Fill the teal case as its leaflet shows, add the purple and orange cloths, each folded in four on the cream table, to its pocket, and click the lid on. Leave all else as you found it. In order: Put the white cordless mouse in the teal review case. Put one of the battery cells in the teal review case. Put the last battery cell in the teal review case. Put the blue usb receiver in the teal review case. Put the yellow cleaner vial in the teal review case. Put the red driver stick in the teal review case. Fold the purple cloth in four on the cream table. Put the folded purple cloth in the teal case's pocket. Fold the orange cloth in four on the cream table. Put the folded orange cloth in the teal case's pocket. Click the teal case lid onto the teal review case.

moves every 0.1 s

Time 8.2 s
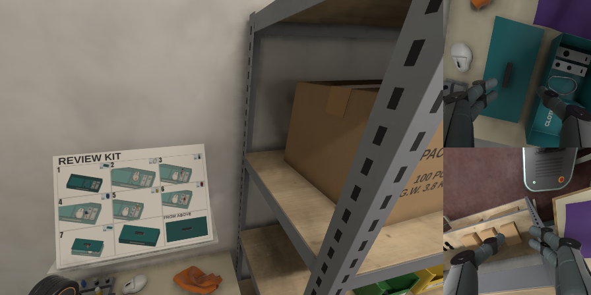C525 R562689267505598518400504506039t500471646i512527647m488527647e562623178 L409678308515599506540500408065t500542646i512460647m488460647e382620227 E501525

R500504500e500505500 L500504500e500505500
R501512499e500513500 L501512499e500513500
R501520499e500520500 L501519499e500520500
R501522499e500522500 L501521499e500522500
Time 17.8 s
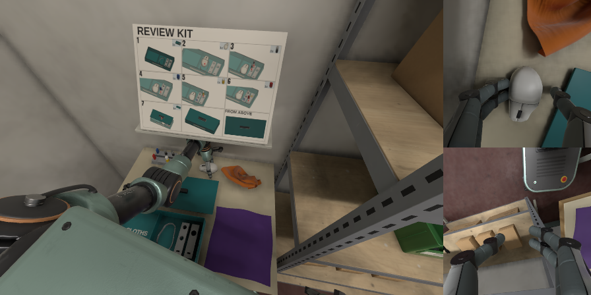C550 R572679244511598515409504542039t500471646i512527647m488527647e540613161 L481694381511599500506500400067t500564645i512481646m488480646e453613308 E522550

hold
hold
hold
Lt500483502i500513496m500513496
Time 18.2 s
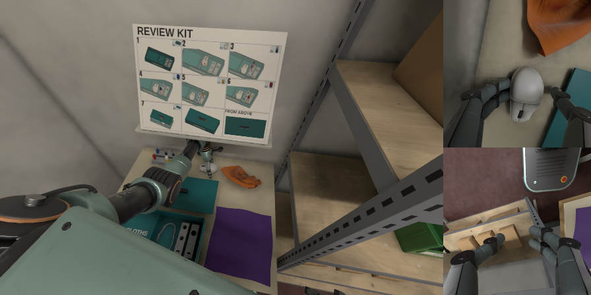C550 R572679244511598515409504542039t500471646i512527647m488527647e540613161 L481694381511599500506500400064t500564645i512482646m488482646e453613308 E522550

Li500514495m500514495
Lt500485500i500514494m500514494
Lt500486499i500514493m500514493
Lt500482499
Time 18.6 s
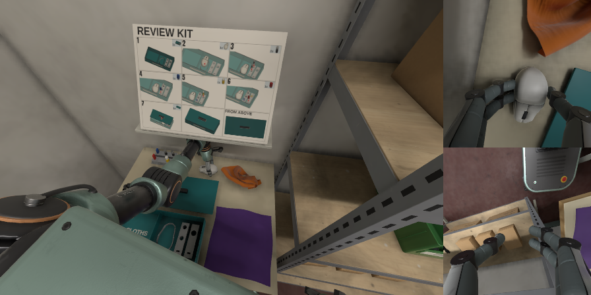C550 R572679244511598515409504542039t500471646i512527647m488527647e540613161 L481694381511599500506500400047t500556646i512492643m488491643e453613308 E522550

Lt500477500i500513493m500513493
Li500513493m500513493
hold
hold
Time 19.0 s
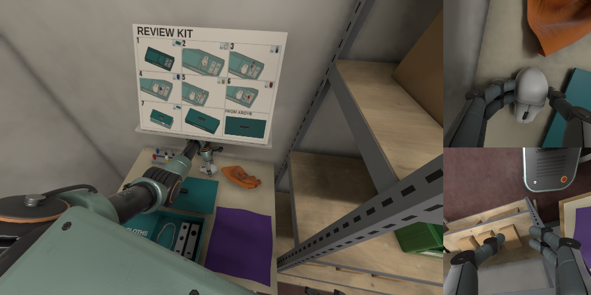C550 R572679244511598515409504542039t500471646i512527647m488527647e540613161 L481694381511599500506500400047t500555646i512492643m488491643e453613308 E522550

L500491499
L500483499
L500480500
L500482500
